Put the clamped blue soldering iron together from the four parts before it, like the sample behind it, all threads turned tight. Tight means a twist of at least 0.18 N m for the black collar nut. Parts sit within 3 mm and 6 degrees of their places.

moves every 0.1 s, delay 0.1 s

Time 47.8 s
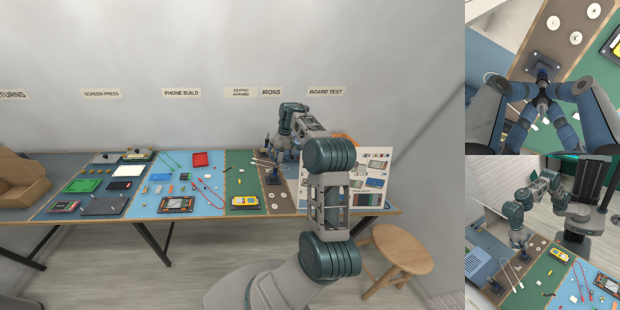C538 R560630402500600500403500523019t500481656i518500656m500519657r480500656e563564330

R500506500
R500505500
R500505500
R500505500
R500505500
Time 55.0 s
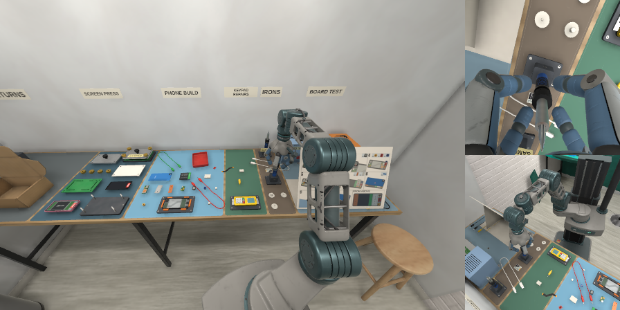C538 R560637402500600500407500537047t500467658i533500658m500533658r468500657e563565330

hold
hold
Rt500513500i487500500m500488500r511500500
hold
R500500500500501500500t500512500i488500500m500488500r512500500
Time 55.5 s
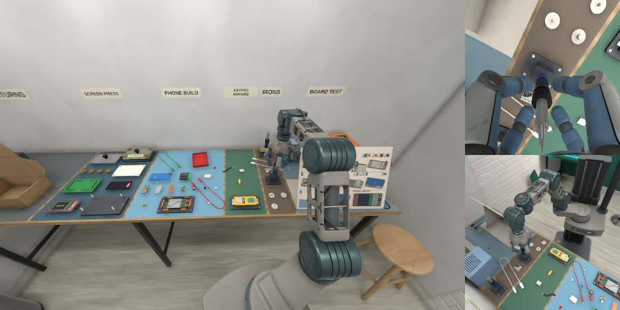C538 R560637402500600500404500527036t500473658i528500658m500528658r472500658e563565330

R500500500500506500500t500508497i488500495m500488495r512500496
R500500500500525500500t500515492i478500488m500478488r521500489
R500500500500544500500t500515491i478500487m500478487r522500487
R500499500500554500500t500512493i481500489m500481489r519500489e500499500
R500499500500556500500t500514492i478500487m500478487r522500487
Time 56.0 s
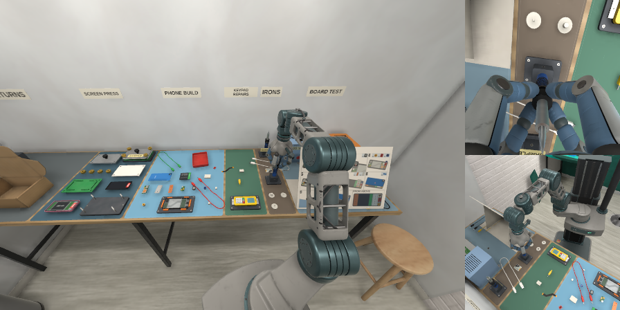C538 R560637402500600500425500566021t500480657i519500657m500520657r480500657e563564330

R500499500500556500500t500517491i474500484m500474485r526500485
R500499500500556500500t500520489i470500481m500470481r529500481
R500499499500556500500t500521488i469500479m500469480r531500480e500500500
R500499499500556500500
R500499499500556500500m500469479
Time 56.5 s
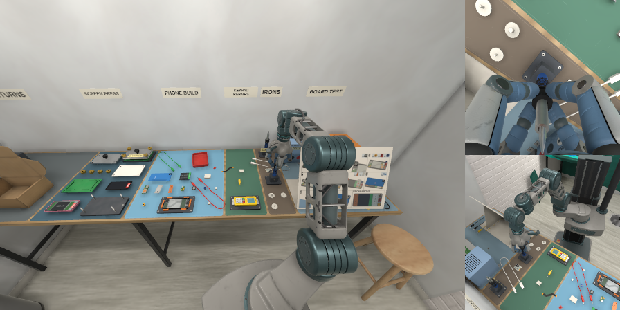C538 R560637402500600500519500598020t500481656i519500656m500520656r480500656e563563330

R500499499500556500500i468500478m500468479r531500479
R500499499500556500500
R500499499500556500500
R500499499500556500500i467500477m500467478r532500478e501500500
R500499499500556500500
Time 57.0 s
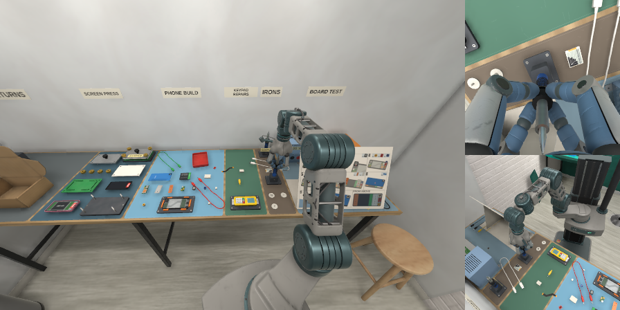C538 R560637402500600500594500533020t500481656i519500656m500520656r480500656e561562330

R500499499500556500500
R499499499500556500500
R499499499500556500500
R499499499500556500500
R499499499500556500500
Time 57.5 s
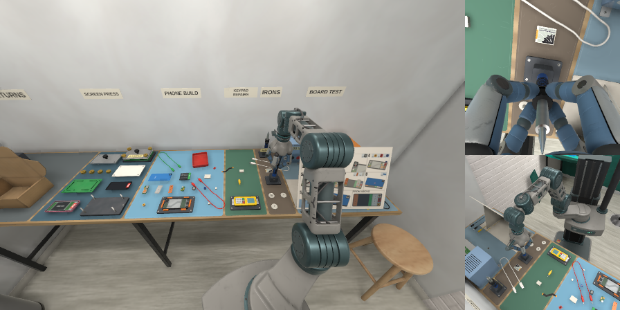C538 R560638402500600500576500435020t500481656i519500656m500520656r480500656e561561331

R500499499500552500500
R499499499500532500500e501501500
R499499499500512500500
hold
hold
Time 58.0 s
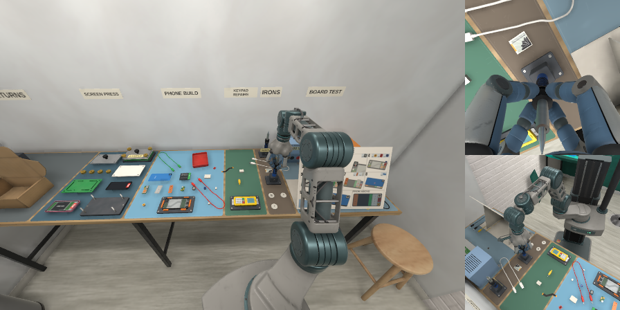C538 R560638402500600500525500403020t500481656i519500656m500519656r480500656e560561331

Rt500516491i474500484m500474484r525500485
R499499499500498500500t500506498i491500496m500491496r509500496
Rt500499500i501500500m500501500r499500500
R499499499500494500500t500497500i503500500m500503500r497500500
R499499499500475500500t500495500i505500500m500505500r495500500
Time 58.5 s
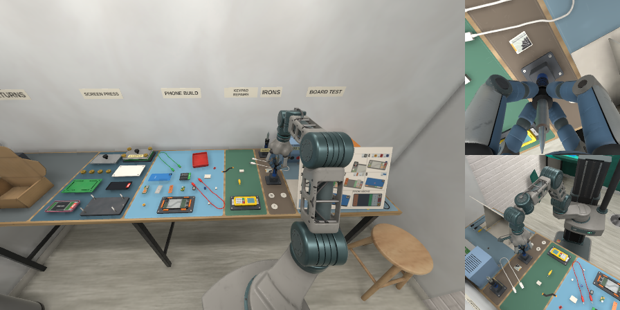C538 R560638402500600500527500404024t500479657i521500657m500521657r479500657e560561331

R500500500500455500500t500489500i511500500m500511500r489500500
R500500500500445500500t500489501i512500500r491500501
R500500500500444500500t500493501i508500500
R500499500500444500500t500498500i503500500
R500499500500444500500e504505501
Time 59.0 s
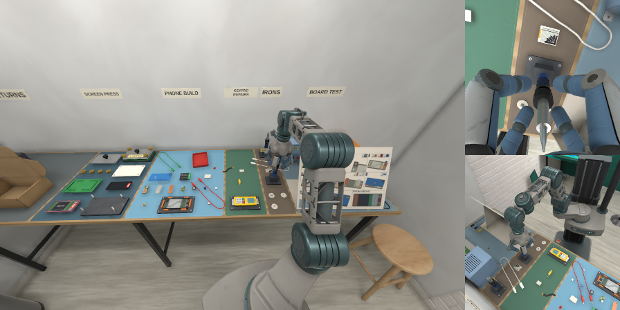C538 R560637402500600500591500458046t500467657i533500657m500532657r469500657e561561330

R500500500500444500500t500501500i499500500r499500500
R501500500500444500500
R500500500500444500500
R499500500500444500500
R500499500500444500500
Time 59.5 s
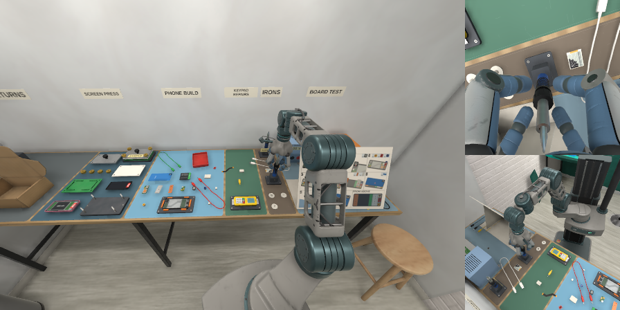C538 R560637402500600500582500557046t500468657i533500657m500533657r468500657e562562330

R500499500500444500500e503505501
R500500500500444500500
R500500500500444500500
R499500501500444500500
R500500500500444500500
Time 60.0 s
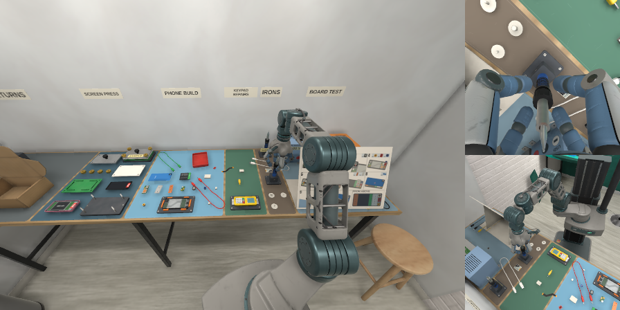C538 R560637402500600500492500600046t500468657i532500657m500533657r468500657e563564330

R501499500500444500500
R500499500500444500500
R499500500500444500500e502505500
R500500499500448500500
R501500499500468500500
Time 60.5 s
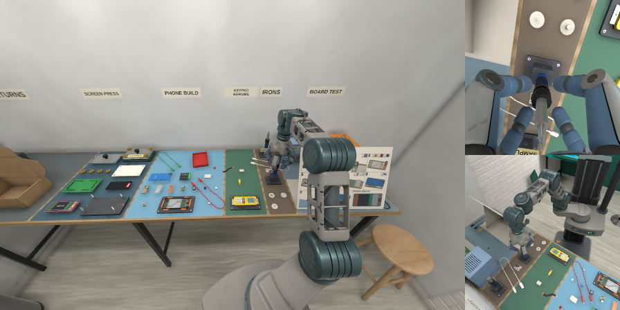C538 R560637402499600500410500544046t500468657i532500657m500533657r468500657e564565330

R499500501500488499500
R499500501
hold
Rt500506500i495500500m500496500r505500500
Rt500512500i489500500m500489500r511500500
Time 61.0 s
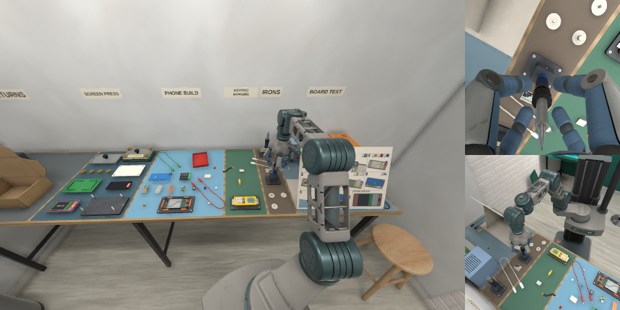C538 R560637402500600500403500525046t500468657i532500657m500533657r468500657e563565330

R500500500500501500500t500512500i489500500r511500500
R500500500500502500500t500505500i490500500m500490500r507500500
R500500500500506500500i495500500m500496500r505500500
R499500500500524500500t500501499i499500500r501500500
R500500500500544500500t500510495i489500494m500490495r512500494
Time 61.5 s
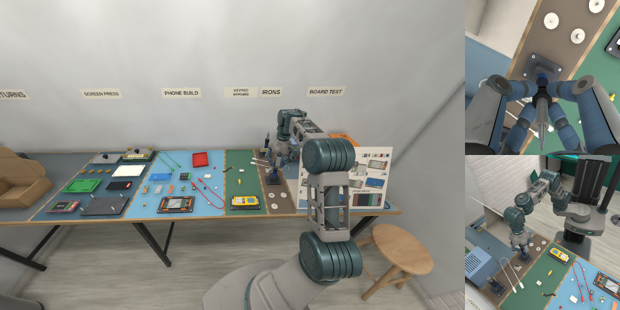C538 R560637402500600500406500534025t500478658i521500658m500522657r478500658e563565330

R500500500500554500500t500518491i478500487m500479488r524500487
R500500500500556500500t500522489i471500482m500472483r530500482
R500499500500556500500t500522488i470500481m500471482r531500480e501500499
R500499500500556500500i470500480m500471481r531500480
R500499500500556500500i471500481m500471482
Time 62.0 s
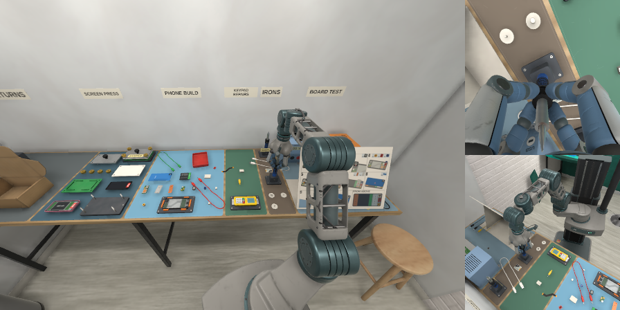C538 R560637402500600500477500597020t500481656i519500656m500520656r480500656e563564330

R500499500500556500500r530500481
R500499499500556500500i471500482m500472482
R500499499500556500500e500499499
R500499499500556500500
R500499499500556500500
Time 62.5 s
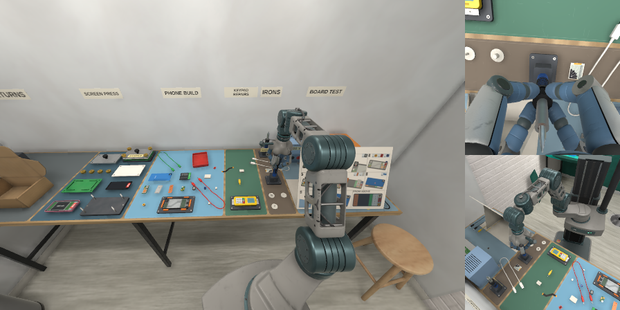C538 R560637402500600500572500569020t500481656i519500656m500520656r480500656e562563330

R500499499500556500500
R500499499500556500500
R500499499500556500500e499498500
R500499499500556500500
R500499499500556500500t500520489
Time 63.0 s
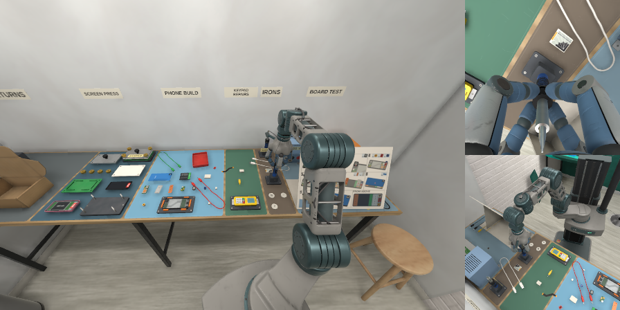C538 R560637402500600500596500473020t500481656i519500656m500520656r480500656e561561331

R500499499500556500500e499499500
R499500499500556500500
R499500499500552500500
R499499499499533500500
hold
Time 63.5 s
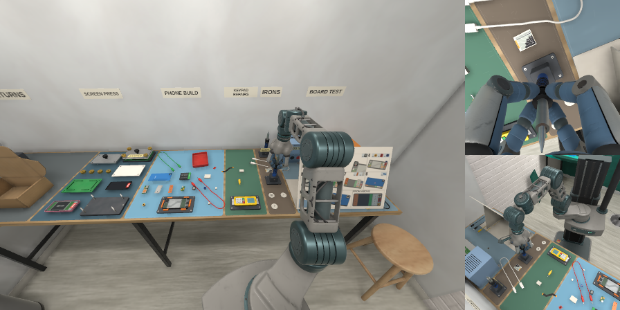C538 R560637402500600500532501405020t500481656i519500656m500520656r480500656e560560330

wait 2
Rt500510495i485500492m500485492r516500492
Rt500499500i499500500m500499500r499500500
R499499499500498500500t500498500i502500500m500502500r498500500
R499500499500494500500t500496500i504500500m500504500r496500500
R499500500500475500500t500490500i510500500m500511500r490500500
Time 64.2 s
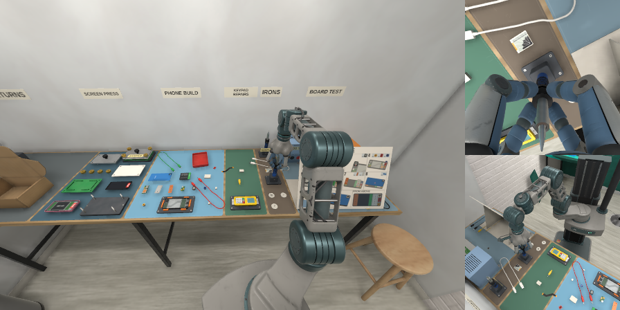C538 R560637402500600500529500404024t500478657i522500657m500521656r478500657e560560331

R500500500500455500500t500488500i512500500m500512500r490500500
R501500500500446500500t500492501i509500501m500508501
R501500500500444500500r496500501e505504499
R500500500500444500500
R500500499500444500500
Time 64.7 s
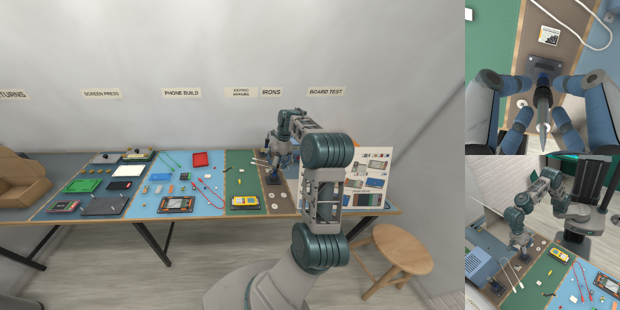C538 R560637402500600500591500459046t500467658i533500657m500532657r468500657e561561331

R499500500500444500500
R500500500500444500500
R501500500500444500500e503504499
R500500500500444500500
R500500500500444500500
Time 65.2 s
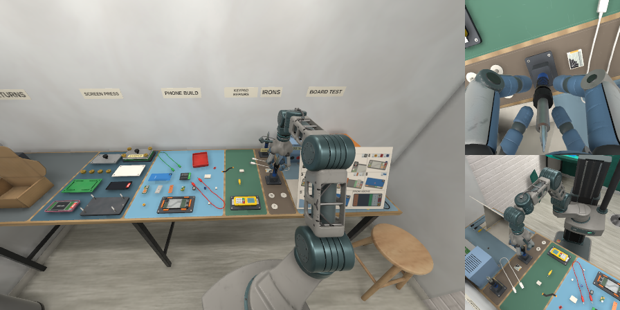C538 R560637402500600500581500558046t500467658i533500658m500532657r467500658e562562330

R500500500500444500500
R500500500500444500500
R500500500500444500500e503505500
R499500500500444500500
R500500500500444500500
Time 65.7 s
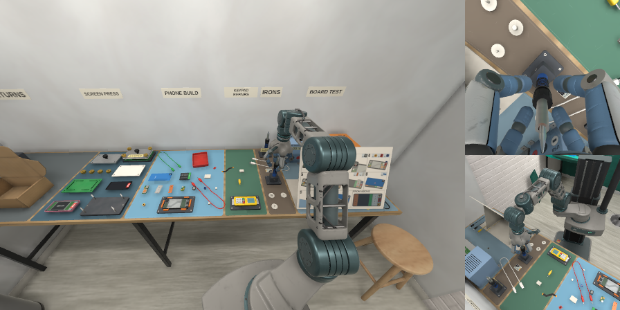C538 R560637402500600500490500600046t500467658i533500658m500532657r467500658e563564330

R500500500500444500500
R500500500500444500500
R500500500500444500500
R499500500500448500500e502505500
R499500500500468500500
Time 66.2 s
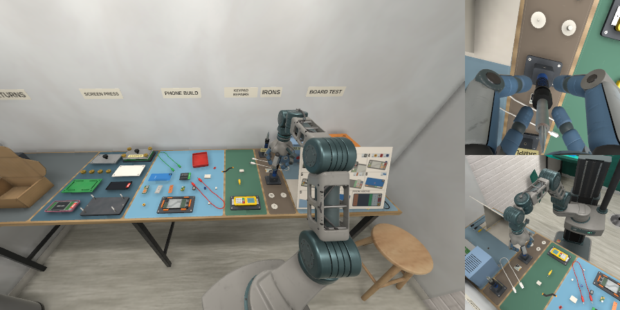C538 R560637402499600500409500542046t500467658i533500658m500532657r467500658e563564330

R501499499500488500500
hold
hold
R500500500t500506500i494500500m500495501r507500500
R500500500500501500500t500512500i488500500m500489501r513500500
R500500500500502500500t500513500i488500500m500488500
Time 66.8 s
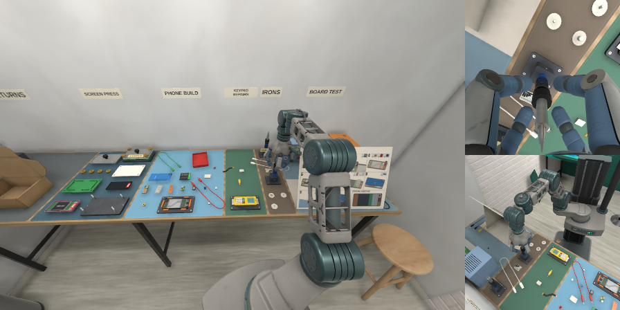C538 R560637402499600500403499524044t500468658i532500658m500532657r468500658e564565330

R500500500500506500500t500504499i493500498m500493498r507500498
R500500500500525500500t500513494i480500490m500480490r520500490
R500501500500544500500t500513492i480500489m500480489r522500488
R500500500500554500500t500514493i481500490m500481490r522500488
R500500500499556500500t500518490i473500484m500472483r530500482
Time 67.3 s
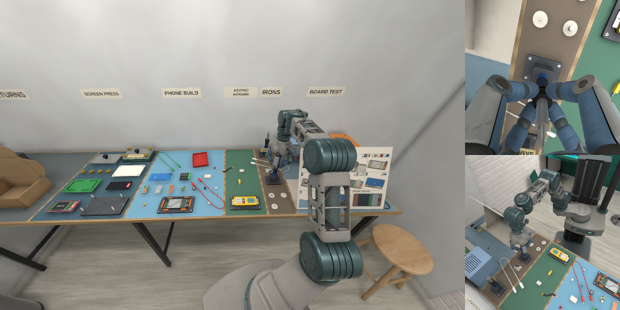C538 R560637402500600500417499556020t500480656i519500656m500519656r480500657e564565330

R500500500499556500500t500522487i467500478m500467477r535500476e499500501
R500500499500556500500t500523486i465500476m500465475r537500474
R500500499500556500500
R500500499500556500500i466500476
R500500499500556500500
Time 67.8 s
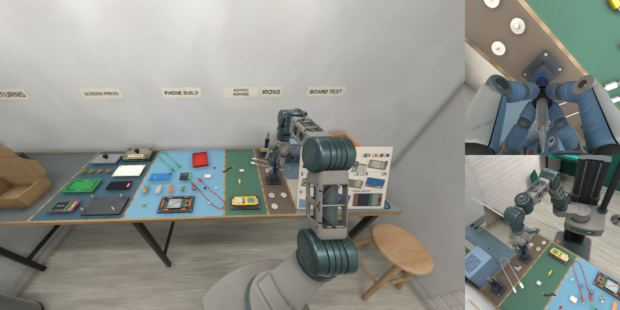C538 R560637402500600500507500600019t500481655i518500655m500519656r481500656e563563330

R500500499500556500500e500500501
R500500499499556501500
R500500499500556501500
R500500499500556500500
R499500499500556500500
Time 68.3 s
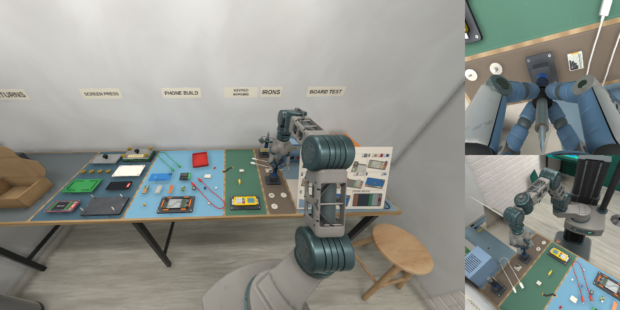C538 R560637402500600500589500545019t500481655i518500655m500519656r481500656e562562330

R499500499500556500500i465500475m500465475e500500500
R499500499500555500500
R499500499500555500500
R499500499500556500500
R499500499500556500500
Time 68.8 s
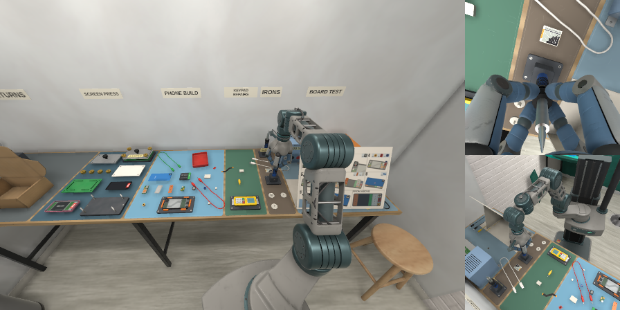C538 R560637402500600500584500446019t500481655i518500655m500519656r481500656e561561331

R499500499500552500500
R499500499500533500500
hold
hold
hold
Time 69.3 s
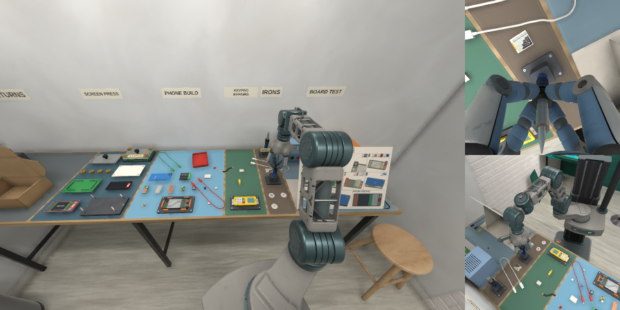C538 R560637402500600500528500404018t500481655i518500655m500518656r481500656e560560331

Rt500512494i481500489m500481489r520500489
Rt500499500i499500500m500499500r499500500
R499500499500498500500t500498500i502500500m500502500r498500500
R499500500500493500500t500496500i504500500m500504500r496500500
R499501500500475500500t500491500i510500500m500510500r490500500
R499500500500455500500t500488501i512500501m500513501r489500501e504504499
R500499500500446500500t500492501m500509501
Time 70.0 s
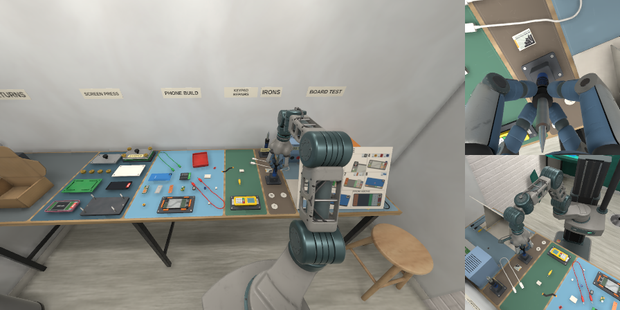C538 R560637402500600500543500410029t500476656i523500656m500523656r476500657e560560331

R501500500500444500500i505500501
R500500501501444500500t500500501
R500500500500444500500
R501500499500444500500
R499500500500444501500e504504500
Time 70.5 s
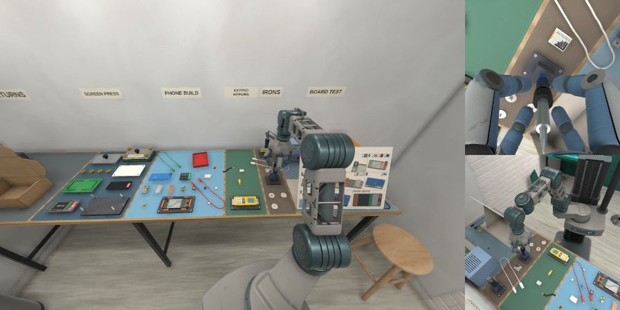C538 R560637402500600500600500490045t500468657i533500657m500532657r468500658e561561331

R499500500500444501500
R501500500500444500500
R500500500500444500500
R500500500500444500500
R500500500500444500500e503505500
